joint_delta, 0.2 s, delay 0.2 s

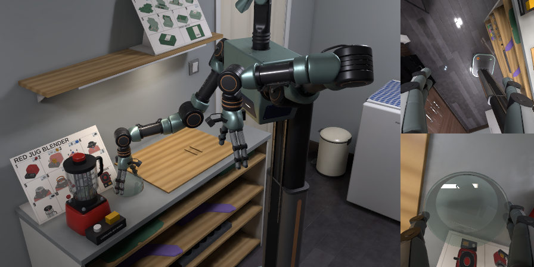R joints 25 8 59 8 -83 -54, 542 -307 55, 0 1 -100, 65 76 0, 126, tips 0 -78 143, 12 75 146, -12 75 146. L joints 13 121 139 -59 77 -48, 314 326 506, 0 0 -100, 0 -100 0, 126, tips 0 75 145, 12 -74 147, -12 -74 147. Torso joints 942. Base. Camera 790 1354 1158, -30 -83 -46, -94 35 -2

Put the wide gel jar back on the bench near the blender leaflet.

R505495473490520500495t500517506i500488504m500486505 L500499500500500500500 B500500500
